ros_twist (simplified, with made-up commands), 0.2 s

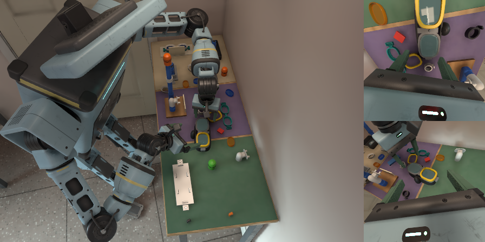R 397 25 144, 47 68 -57, 83 -56 0, 110. L 431 180 78, 0 0 -100, -100 -3 0, 74. Base. Camera 577 -541 1122, -19 53 -83, 96 29 -3

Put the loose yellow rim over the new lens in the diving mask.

right_twist: {linear: {x: 0.000, y: 0.000, z: 0.000}, angular: {x: 0.00, y: 0.00, z: 0.00}}
right_gripper: {position: 0.110}
left_twist: {linear: {x: 0.041, y: 0.101, z: 0.008}, angular: {x: 0.00, y: 0.00, z: -1.07}}
left_gripper: {position: 0.074}
cmd_vel: {linear: {x: 0.000, y: 0.000}, angular: {z: 0.00}}
